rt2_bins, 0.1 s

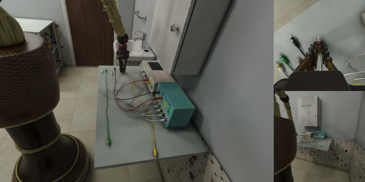R 690 169 30, 11 10 -99, 67 -74 0, 10. Base. Camera 207 -769 604, 46 66 -60, 86 -50 11

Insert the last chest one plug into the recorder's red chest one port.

0 135 124 142 128 128 105 255 128 128 128
